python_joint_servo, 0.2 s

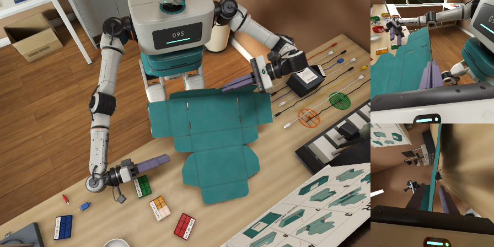R joints 67 24 -36 20 -54 108 18, 579 -169 130, -12 99 -7, -42 -12 -90, 44. L joints 56 50 -29 103 -55 90 -35, 400 123 230, -17 -84 -51, -98 9 18, 3. Torso joints 228. Base. Camera 840 -159 929, -43 12 -90, 27 96 0
right.servo_j([1.175, 0.411, -0.631, 0.351, -0.942, 1.877, 0.310])
right.gripper.move(0.044)
left.servo_j([0.982, 0.867, -0.512, 1.795, -0.967, 1.575, -0.619])
left.gripper.move(0.003)
torso.move(0.228)
base.move(0.000, 0.000, 0.000)

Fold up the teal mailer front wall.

right.servo_j([1.174, 0.412, -0.631, 0.352, -0.942, 1.877, 0.309])
left.servo_j([0.979, 0.862, -0.512, 1.787, -0.963, 1.578, -0.628])
left.gripper.move(0.000)
